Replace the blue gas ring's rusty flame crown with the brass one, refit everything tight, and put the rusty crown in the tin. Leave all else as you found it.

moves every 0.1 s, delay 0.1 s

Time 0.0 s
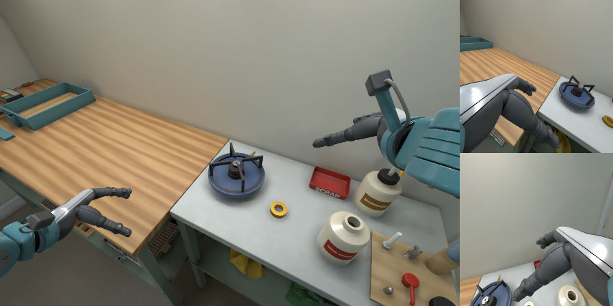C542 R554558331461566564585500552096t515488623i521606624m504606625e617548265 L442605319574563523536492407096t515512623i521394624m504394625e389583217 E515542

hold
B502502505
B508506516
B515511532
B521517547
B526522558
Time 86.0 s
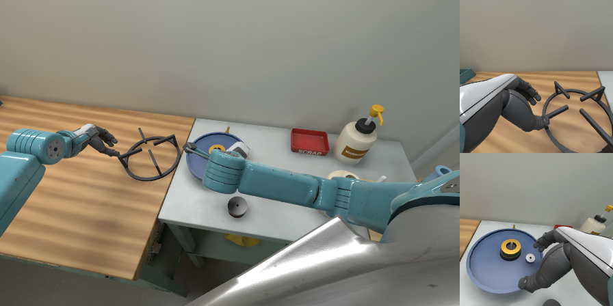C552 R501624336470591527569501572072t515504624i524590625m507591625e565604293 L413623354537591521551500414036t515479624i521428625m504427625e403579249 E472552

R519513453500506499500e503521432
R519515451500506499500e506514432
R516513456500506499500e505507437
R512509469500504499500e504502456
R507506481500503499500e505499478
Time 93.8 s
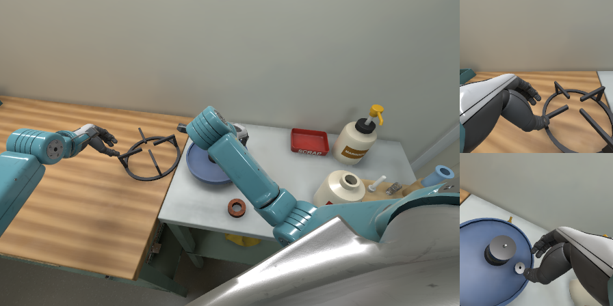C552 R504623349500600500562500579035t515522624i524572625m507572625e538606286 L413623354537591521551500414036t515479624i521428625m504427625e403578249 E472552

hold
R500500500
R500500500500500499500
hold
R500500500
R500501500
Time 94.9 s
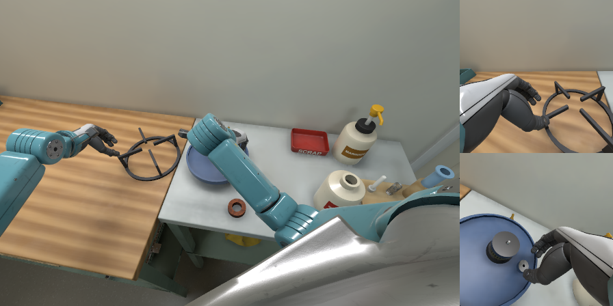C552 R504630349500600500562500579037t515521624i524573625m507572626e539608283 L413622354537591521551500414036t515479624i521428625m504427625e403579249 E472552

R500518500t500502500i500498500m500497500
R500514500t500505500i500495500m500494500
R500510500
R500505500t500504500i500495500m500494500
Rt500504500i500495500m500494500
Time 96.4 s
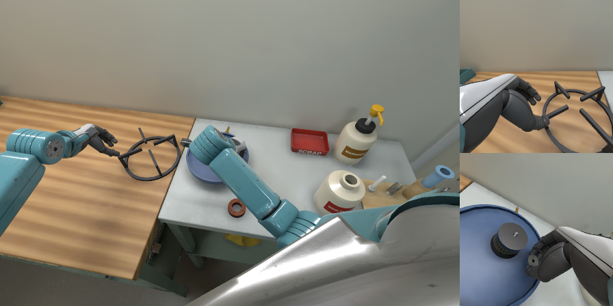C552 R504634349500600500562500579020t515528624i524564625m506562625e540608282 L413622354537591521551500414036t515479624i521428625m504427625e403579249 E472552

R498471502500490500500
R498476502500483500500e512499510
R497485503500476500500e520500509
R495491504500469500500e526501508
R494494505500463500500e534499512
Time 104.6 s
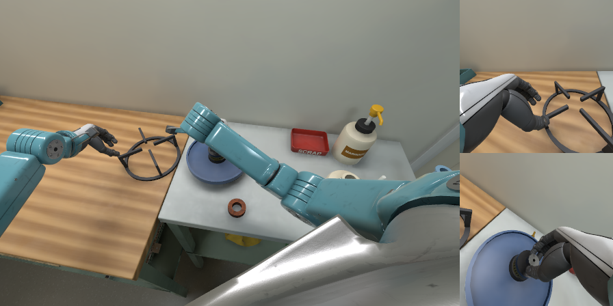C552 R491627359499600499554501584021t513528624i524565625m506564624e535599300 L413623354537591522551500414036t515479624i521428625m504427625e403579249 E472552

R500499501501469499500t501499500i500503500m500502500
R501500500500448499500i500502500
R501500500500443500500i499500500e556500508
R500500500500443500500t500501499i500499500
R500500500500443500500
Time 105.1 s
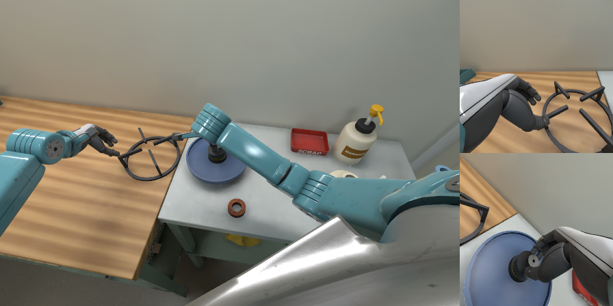C552 R491627360500600500492500600026t514526624i523567625m506566624e559600303 L413622354537591522551500414036t515479624i521428625m504427625e403579249 E472552

R500500500500443500500
R500500500500443500500
R500500500500443501500
R500499501500443501500t499500500
R500499502500443501500
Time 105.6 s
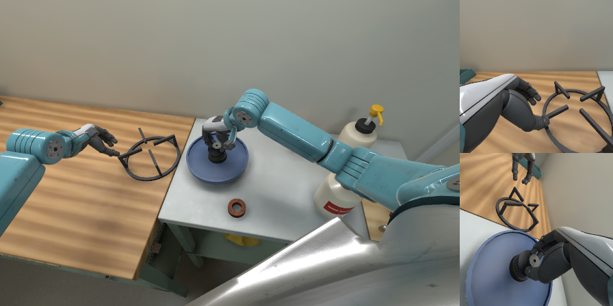C552 R491627359501600500410501543025t514527623i524566625m506566624e574587314 L413623354537591522551500414036t515479624i521428625m504427625e403579249 E472552

R500499502499444501500t501500501i500502501m501502501
R499499501499444500500
R498499500500451501500t502503500i500499500m500499500
R499499500500489501500t501509498i500495499m500495499
R500500500500531500500t500501500i500498500m500499500
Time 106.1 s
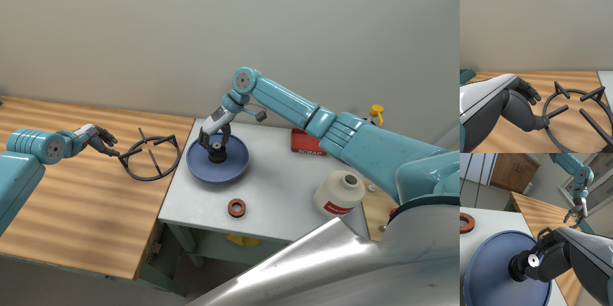C552 R491627359499600500411499454025t515527624i524567625m506567625e562579324 L413623354537591521551500414036t515479624i521428625m504427625e403579249 E472552

R501500499500551500500t500505499i500499500m500499500
R500499499500555500500t502509498i499497499m500499499
R499499499500554500500t503513497i499494498m500496498e518518478
R499500500501554501500t503512497
R499499500501555501500t503512497m500495499
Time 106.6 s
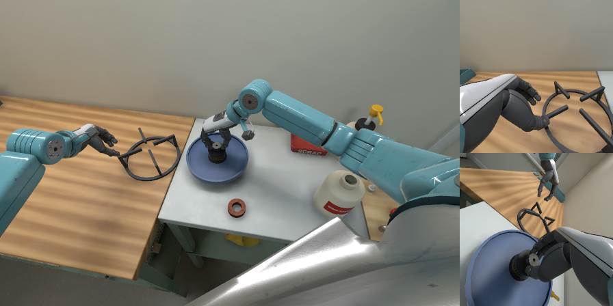C552 R492627359501600499409501542021t514529624i523565625m506565624e574589313 L413623354537591521551500414036t515479624i521428625m504427625e403579249 E472552

R499499500501556501500
R499499501501557500500t503512497
R499499501500557500500
R499499501500557500500
R499499501501557499500t502511497m500497498
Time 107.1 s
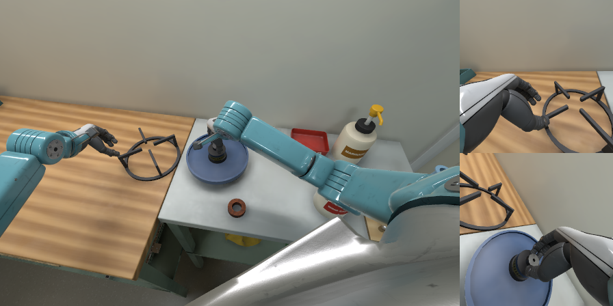C552 R491627359499600499490501600021t514529624i524564625m507564625e555600304 L413623354537591522551500414036t515479624i521428625m504427625e403579250 E472552

R499499501501557499500t501505499i500498500m500499500
R499499501500555499500t500499500i500501500m500501500e444490498
R500499500500538499500i500502500m500501500
R500499500500516499500t501499500i500503500m500502500
Rt501498500
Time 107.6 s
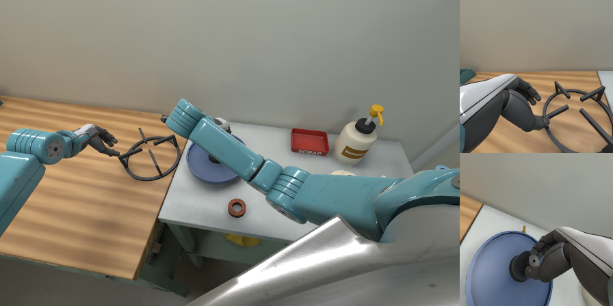C552 R492627359499600500568501574024t514527624i524565625m507566625e534597302 L413623354537591521551500414036t515479624i521428625m504427625e403579249 E472552

Rm500501500
Ri500499500
Ri500501500m500501500
R500499501500498499500m500502500
R500499501500481500500
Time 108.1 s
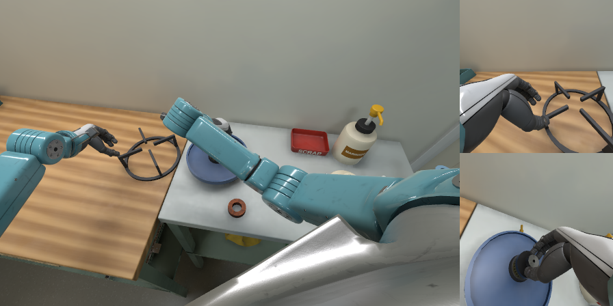C552 R491627359500600500569500572027t515525624i524567625m507568625e533597302 L413623354537591521551500414036t515479624i521428625m504427625e403579249 E472552

R500500501500459500500
R501500500500447500500e554508504
R501500499500444500500
R500500499500443500500
R500500500500443500500
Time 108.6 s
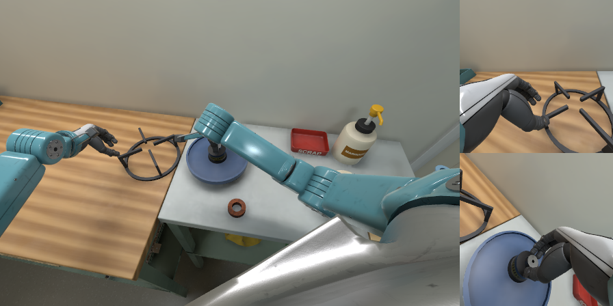C552 R491627359501600500485500599029t515525624i524568625m507569625e558599304 L413623354537591522551500414036t515479624i521428625m504427625e403579249 E472552

R500500500499444500500e547479518
R500500500499444501500i500501500
R500500501499444501500
R500499501499444501500
R500499501499444501500
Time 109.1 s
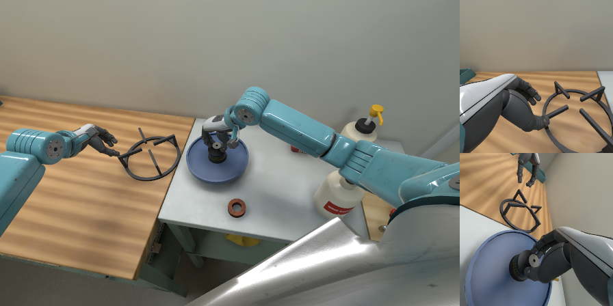C552 R491627359502600500407501537029t515525624i524569625m507569625e575586315 L413622354537591522551500414036t515479624i521428625m504427625e403579249 E472552

R500499502499443501500t500501500m500499500
R500499502499443501500t500505500i500496500m500496500
R499499500500447501500
R499499499500481501500m500496500
R500499500500525500500t500501500i500501500m499500500
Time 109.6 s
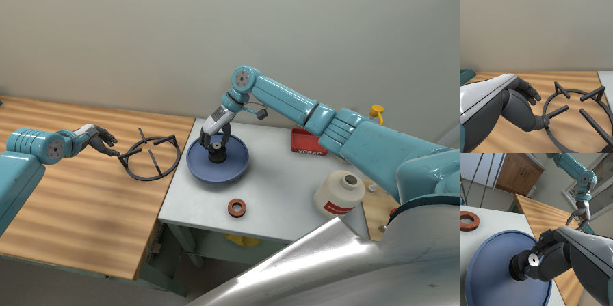C552 R492627359500600500410500456023t515527625i524566625m507565625e563578324 L413623354537591521551500414036t515479624i521428625m504427625e403579249 E472552

R501500500500549500500t501506498i500499499m500499499
R500500499501554500500t502510497i499497499m500497498e532516479
R499500500501554500500t502511497i499495499m500494498
R499499500500554501500i499495499m499493498
R500499500500555501500
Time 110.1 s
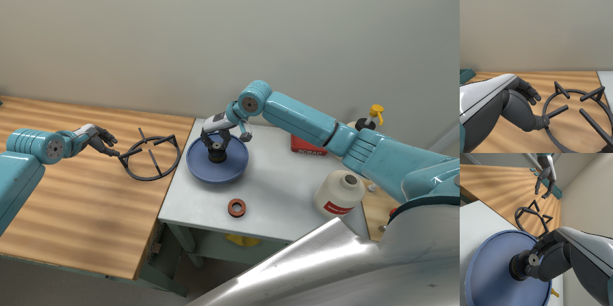C552 R492627359501600500412501548021t515530624i524565625m506565625e575586315 L413622354537591521551500414036t515479624i521428625m504427625e403579249 E472552

R499499501501556501500t501511497i499495499
R499499501501557500500m500494498
R499499501500557500500
R500499501500557500500
R500499501501557500500m500496498
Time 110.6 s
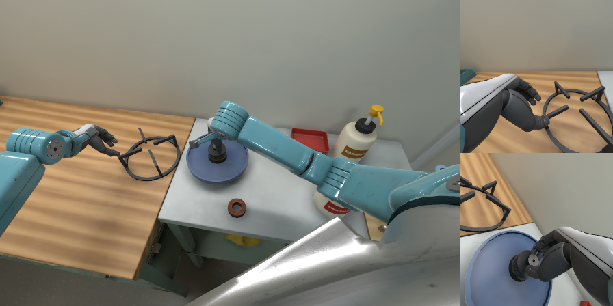C552 R491627359500600499486501599020t515529624i523565625m506564625e563596307 L413622354537591521551500414036t515479624i521428625m504427625e403579249 E472552

R500499501501557499500t501505499i500498500m500498500
R500499502500557499500t500501500i500501500m500501500
R500499501500528499500t500499500
R499500500500482499500t501500500i500503500m500502500
R501501500500453499500t501499500m500502500
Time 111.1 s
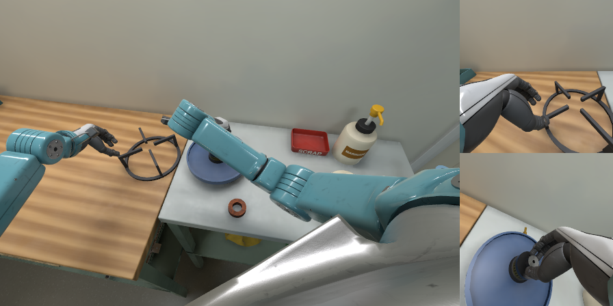C552 R492626360500600501549500587024t514526624i524565625m506565625e541599303 L413623354537591521551500414036t515479624i521428625m504427625e403579249 E472552

R501501499499444499500i500501500
R500501499499443499500
R500500500499443500500t499501499
R500500500499443500500
R500500500499443500500
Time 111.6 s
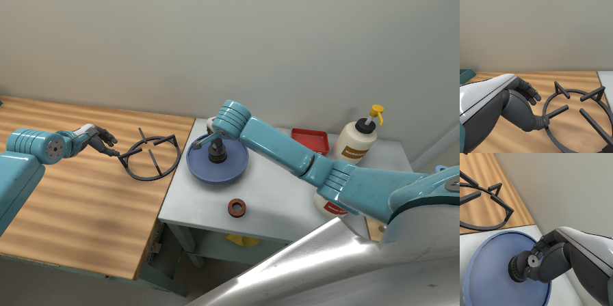C552 R491627359501600500450500587027t515526624i524567625m506567625e567595308 L413622354537591522551500414036t515479624i521428625m504427625e403579249 E472552

R500500500499443501500t500501500
R500500501499445501500m500501500
R501500501499446501500t501499500i500501500
R501499501499446501500
R500499501500446501500t501504500i500497500m501496500
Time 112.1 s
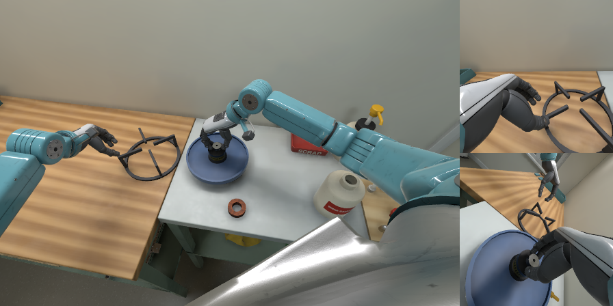C552 R492627359501600500400501503027t515526624i524568625m506568625e572583319 L413622354536591522551500414036t515479624i521428625m504427625e403579249 E472552

R499499500500445500500t500503500i500499500m500499500
R499499500500464500500t501507499i500497499m500497499
R500499500500508500500t501510498i499496499m500496498
R500500500500542500500t500511497
R501500500500553501500t500511497i499495499m500496499
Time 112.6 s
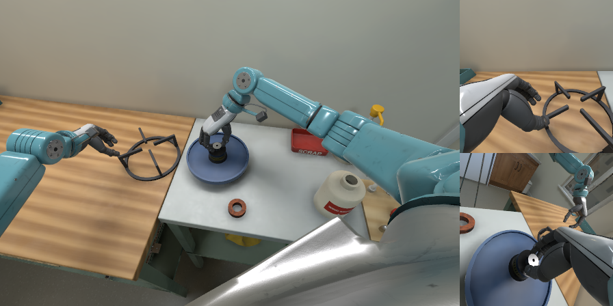C552 R492627359501600500402501482021t515530624i523566625m506565624e569581322 L413622354537591521551500414036t515479624i521428625m504427625e403579249 E472552

R500500500500554501500m500495499
R499500500500554500500e513517480
R499500500500554500500m500494498
R499500501500556501500
R499500501501557501500
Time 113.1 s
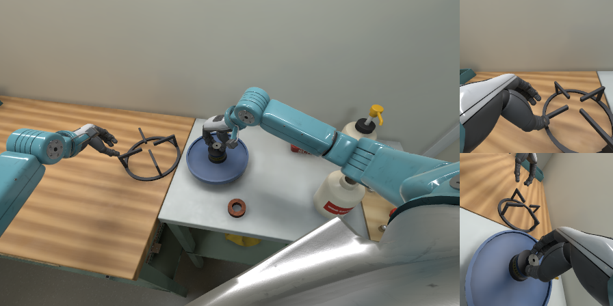C552 R491627359500600500432500573021t515529624i523565625m507565624e573591311 L413623354537591522551500414036t515479624i521428625m504427625e403579249 E472552

R499500501501557500500
R500500501500557500500t503511497
R500500501500557500500
R500499501500557499500t502508498i500498499m500497499
R500499501500557499500t500502500i500499500m500499500
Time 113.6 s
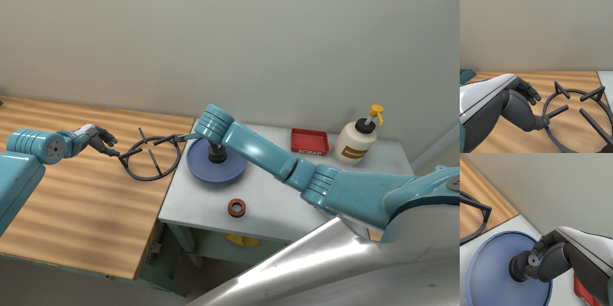C552 R491627359499600500530500595021t515528624i523564624m507564624e548599304 L413623354536591522551500414036t515479624i521428625m504427625e403579250 E472552

R499499501500543499500t499500500i500501500m500501500
R499500501500501499500t500499500i500502500m500502500
R500500500499463499500i500502500m500502500
R502501499499447499500i500501500
R501501499500443499500
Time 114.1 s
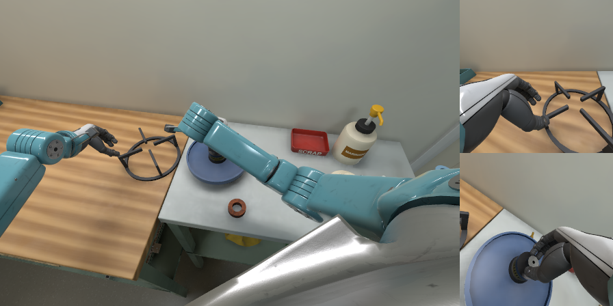C552 R491627360500600500520500598026t515525624i524566624m507566625e549600303 L413623354537591522551500414036t515479624i521428625m504427625e403579249 E472552

R500501500500442499500t499502499
R500501500499442500500
R500500499499443500500
R501500500499443500500
R501500500499444500500t499501500
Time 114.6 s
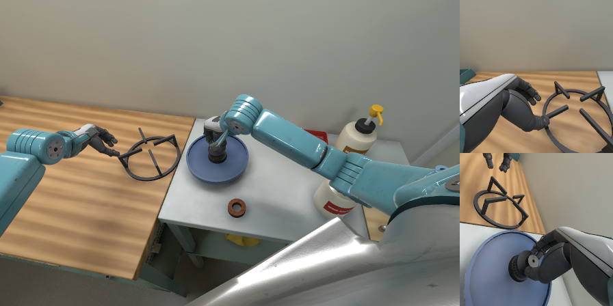C552 R491627359501600500425501566025t515527623i524566624m507567625e572591311 L413623354537591522551500414036t515479624i521428625m504427625e403579249 E472552

R501500501499446501500
R500500501499446501500
R500499501499445501500t501500501i500500501m500498501
R499499501499445501500i500502501m500500501
R499499500500448500500t502505500i500499500m500498500
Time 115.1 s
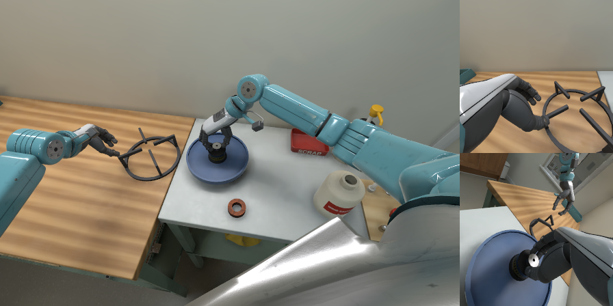C552 R491627360500600500404500471025t515527624i524567625m507566626e566580323 L413623354536591521551500414036t515479624i521428625m504427625e403579249 E472552

R500499499500467500500t501512498i499494499m499494498
R500499500500487500500t501513496i499493498m499493497
Rt501513497i499494499
Ri500494499m500494498
R500499500500505500500t501512497
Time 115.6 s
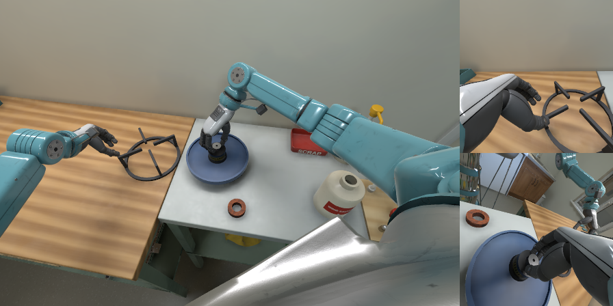C552 R491627359500600500417500444020t515529624i523565625m506564625e558577326 L413623354537591521551500414036t515479624i521428625m504427625e403579249 E472552

R500500500500524500500
R500501500500544500500
R500500500501553500500
R500500500500554500500t501511497m500496499
R500500500500554501500i499496499
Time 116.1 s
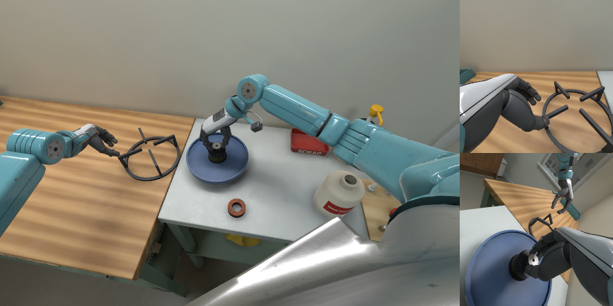C552 R491627360501600500401501514020t515529624i524565625m506564625e574583319 L413623354537591522551500414036t515479624i521428625m504427625e403579250 E472552

R500500500500554501500t501510498
R499500500500555501500e490525480
R499500501500556500500t501509498
R499500501500557500500t501508498i499497499m500497499
R499500501501557500500t501507498i499498499m500498499
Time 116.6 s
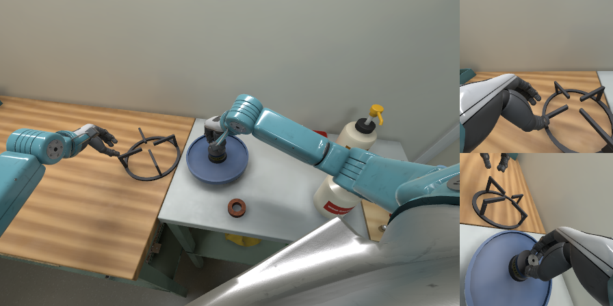C552 R491627359500600500460500592021t515528625i524564625m506564625e567595309 L413622354537591522551500414036t515479624i521428625m504427625e403579249 E472552

R500500501501557500500t501506498i500499499m500499499
R500500501500558499500t502505499i500499500m500499500
R500500501500558499500t501503500
R499500501500554499500t500501500i500500501m500500501
R499500500500519499500t501500500i500502500m500501500
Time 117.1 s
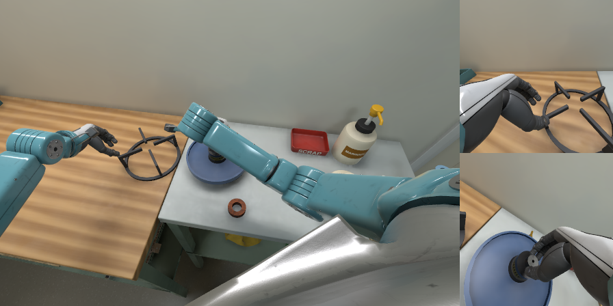C552 R491627360499600501559500581023t514526625i524564625m506564625e538598303 L413622354536591522551500414036t515479624i521428625m504427625e403579250 E472552

R500501500499475499500t501499500i500503500m500502500
R501501500499450499500t500498500i500504500m500503499
R501500499500444499500t499498500i500503500
R500500499500443499500t499498500i500501500
R500501499499442500500t500499500i500501500m500502500e553485514
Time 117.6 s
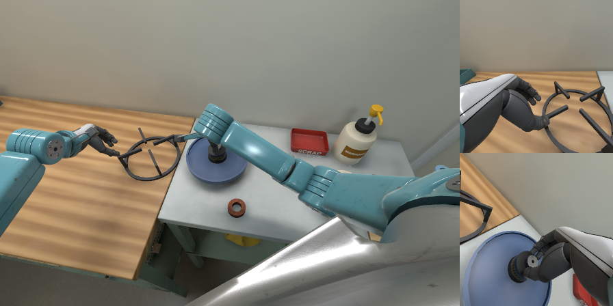C552 R491627360501600501486499599029t515524625i524568625m506567625e558599305 L413622354537591522551500414036t515479624i521428625m504427625e403579249 E472552

R500501500499442500500t500500499
R500500500499443500500
R500500500499444500500
R500499501499445501500t500501500
R501499502499446501500
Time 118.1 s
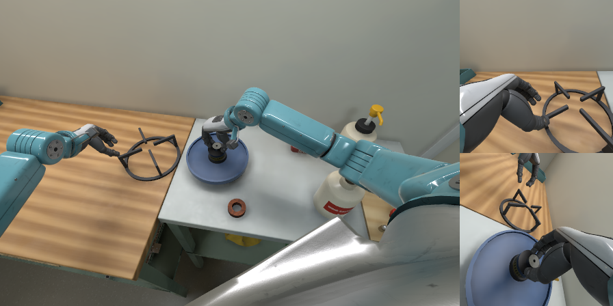C552 R491627359501600501408501538030t515524624i524568625m506569625e575586315 L413623354537591522551500414036t515479624i521428625m504427625e403579249 E472552

R501499502499446501500t501500500
R500499501499446501500t500504500i500495500m500496500
R499499500499445500500
R499499500500473500500t500504500i500496500m500496500
R499500501500517500500t500501500i500499500m500501500
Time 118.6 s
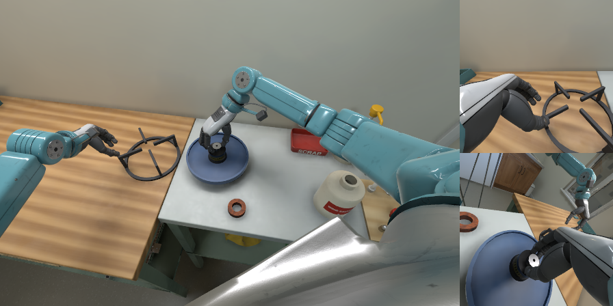C552 R491627359500600500411500455023t515527624i524565626m506565625e563578325 L413623354537591521551500414036t515479624i521428625m504427625e403579249 E472552

R501501500500546500500t501506499i500498499m500499499
R501500499501554501500t502511497i499496498m500497498
R499499499501554501500t502511497i499494498m500495498e521522475
R499499500500555501500t501511497i499493498m500493498e504529473
R499499501500557501500
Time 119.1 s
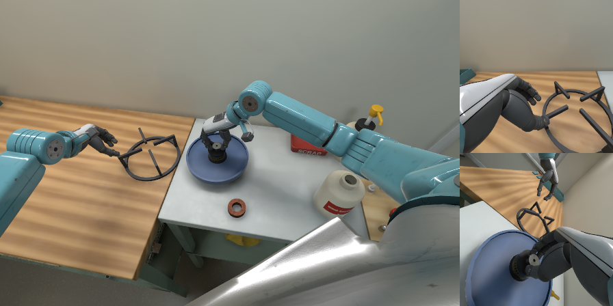C552 R491627359501600500411501545020t515529624i524564625m507565624e575588313 L413623354537591521551500414036t515479624i521428625m504427625e403579249 E472552

R499499501500557500500i499494499
R500499501500557500500
R500499501501557500500t502511497
R500499501501557500500
R500499501500557499500e445506491
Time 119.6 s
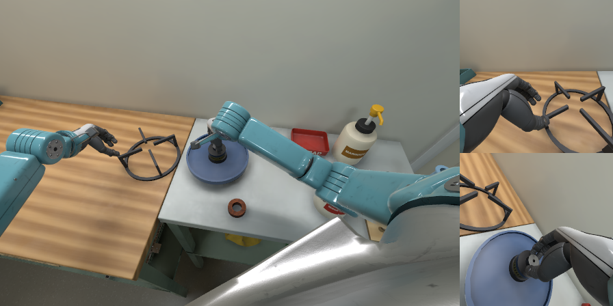C552 R491627359499600500494500600020t515529624i524563625m507564625e557600304 L413622354537591521551500414036t515479624i521428625m504427625e403579249 E472552

R500499501500557499500t501506498i499498499m500498499e444497497
R500499501500557499500t500501500i500501500m500501500
R500499500501532499500t500499500
R500499500501487499500i500502500m500502500
R501500500500455499500t500498500i500503500m500502500e546506505
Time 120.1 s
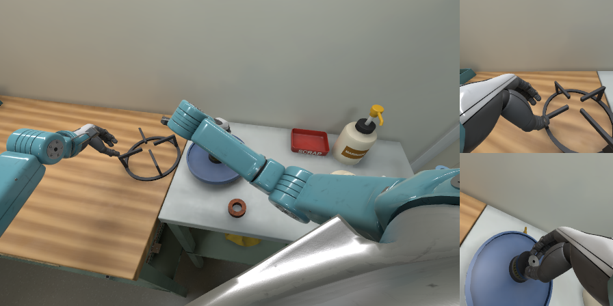C552 R492627360500600501551499586024t515527624i524564625m507566625e540599302 L413623354537591521551500414036t515479624i521428625m504427625e403579249 E472552

R501501500499444500500
R501501500499443500500
R500500499500443500500
R499500499500442500500e549481516
R500500499499442500500
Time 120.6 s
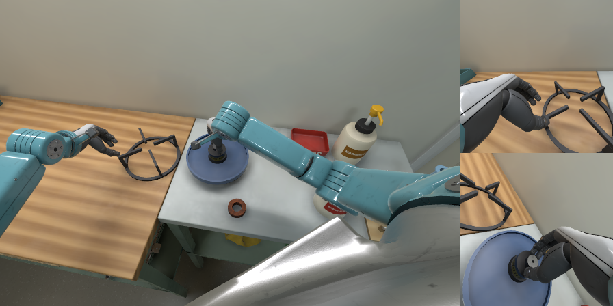C552 R491627360501600501452500588028t515525624i524567625m507567625e567595308 L413623354537591522551500414036t515479624i521428625m504427625e403579249 E472552

R501500500499443500500
R500500500499444501500i500502500m500501500
R500499500499446501500
R500499500499446501500
R500499501499445501500t501505500i500496500m500496500
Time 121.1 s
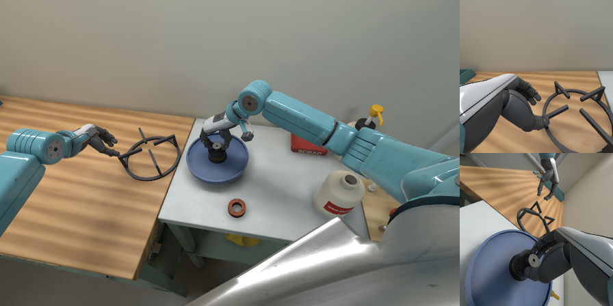C552 R492627359502600501400502505029t515525624i524569625m507568625e573582319 L413623354536591522551500414036t515479624i521428625m504427625e403579249 E472552

R499499501499445501500t501504500i500499500m500499500
R499499500500461501500t501508498i499496499m499497499
R500499500500503500500t501511497i499496498m499496498
R500500499500540500500i499495499
R500500499501553500500t501511497m500496499
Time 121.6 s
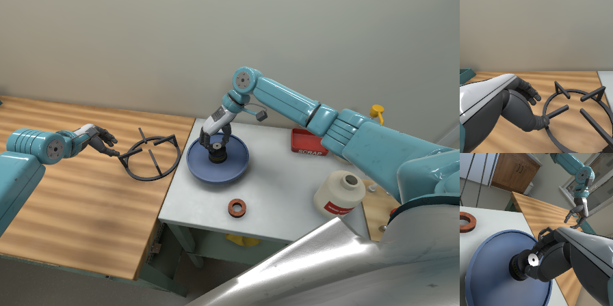C552 R492627360501600500402501480021t515529624i523566624m506565624e568580322 L413623354537591521551500414036t515479624i521428625m504427625e403579249 E472552

R499499499501554501500e524521476
R499500500500555501500i500495499m500495499e509528473
R499500500500556501500t503511497
R499500500501557500500
R499500501501557500500
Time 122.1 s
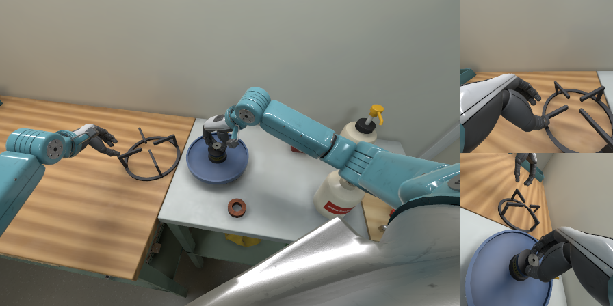C552 R492627359500600500432501573021t515529624i524565625m506564624e572592310 L413622354537591522551500414036t515479624i521428625m504427625e403579249 E472552

R499499501501557500500
R499499501501557500500t501508498i499497499m500498499
R499500501501558500500t500502500i500499500m500499500
R499499501501544499500t500499500i500501500m500501500
R499499501500501499500i500502500m500502500
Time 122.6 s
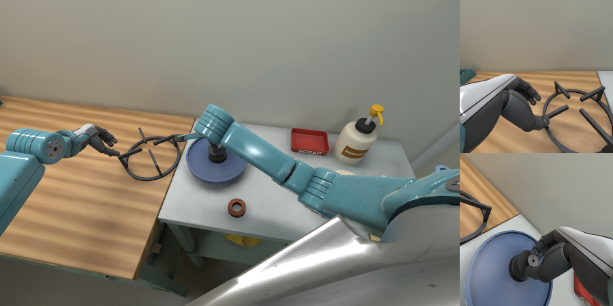C552 R491627359499600500518500598022t514527624i524565625m506564625e553600303 L413622354537591522551500414036t515479624i521428625m504427625e403579249 E472552

R500500501500463499500t501500500i500503500m500502500
R502501500500446499500i500502500e552490512
R502501500500443499500
R500500500500442500500t499501499
R500500500499443500500
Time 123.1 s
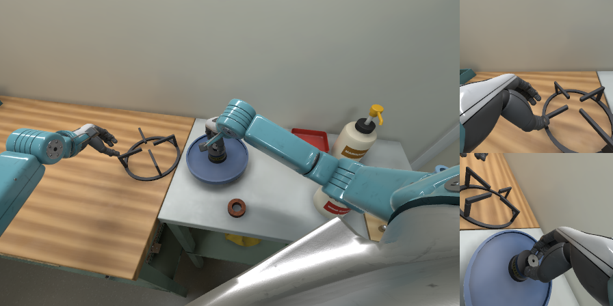C552 R491627359501600500440500580026t515526624i524567625m506566625e570594308 L413622354537591522551500414036t515479624i521428625m504427625e403579249 E472552

R501500500499443500500
R501499501500443501500
R500499502500445501500m500501500
R500499501499445501500t501501501i500499501m500501501
R499499500499445500500t501502501i500497501
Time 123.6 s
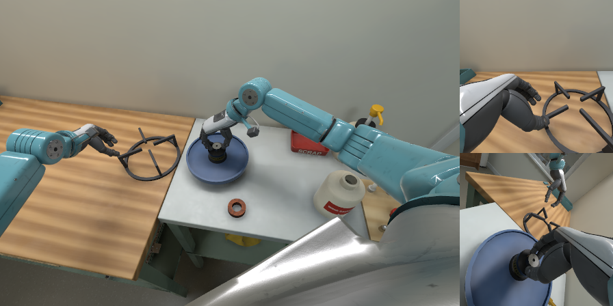C552 R492627359501600500401501489026t514527623i524567625m506567625e570582321 L413622354536591522551500414036t515479624i521428625m504427625e403579249 E472552

R499499500500449500500
R500499500500469501500t500501500i500499500m500499500
R500499500500489501500t500505499i499498499m500496499
Rt500510497i499496498m500495498
Rt500505499i499498499m500498499
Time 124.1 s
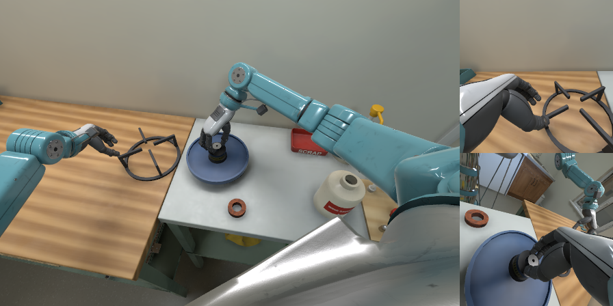C552 R491627359499600500417499444022t516529624i523565625m506565625e559577326 L413622354536591521551500414036t515479624i521428625m504427625e403579249 E472552

R500500500500506499500t500506498i500496499m500497499
R500500500500526499500t500507498m500496499
R500501501501545500500t500508498
R500500501501553500500t501509498
R500500500500554501500t501511498i499495499m500495499
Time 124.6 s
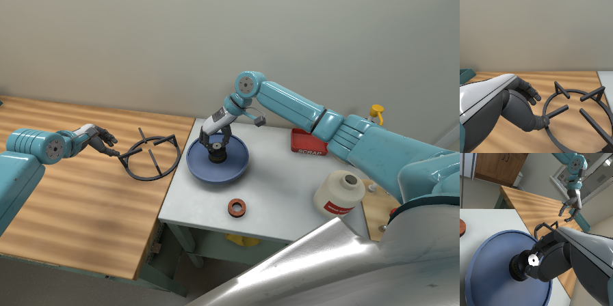C552 R491627360501600501400501496021t515529624i524564625m506565625e571582320 L413622354537591522551500414036t515479624i521428625m504427625e403579250 E472552

R500500500500554501500t501512497m500494498e517517479
R500500500500554501500
R499501501500555501500
R499501501500556500500
R500500501500557500500
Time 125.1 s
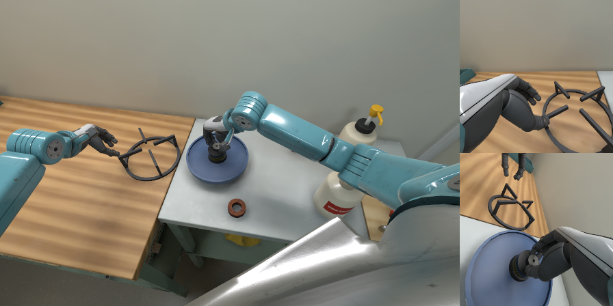C552 R491627359500600500443500582020t515529624i524564625m506565625e570593310 L413623354537591522551500414036t515479624i521428625m504427625e403579250 E472552

R500500502500558500500t502510498i499496499m500496499
R500500502500558499500t501504499i500499499m500498499
R500500501500552499500t500500499i500501500m500501500
R500500501501515499500t500499500i500502500m500502500
R500501500500471499500i500503500m500503500
